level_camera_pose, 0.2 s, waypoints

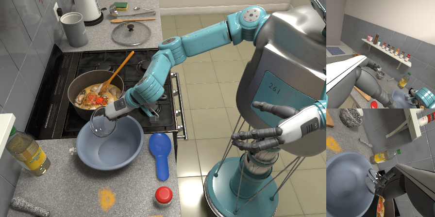R -173 735 567, -17 91 38, -96 -5 -29, 0, tips 13 41 123, 20 52 125, 4 53 125. L 188 465 346, -75 44 49, 55 2 83, 96, tips 15 12 123, 21 -106 124, 4 -106 125. Camera 941, -1 77 64, 100 1 0
R457684392483591538404495471000t500500500i500500500m500500500 L547616337425544549555502583096t500500500i500500500m500500500

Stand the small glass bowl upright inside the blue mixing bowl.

R457694389475596512404478481000t507536478i499477488m501485491
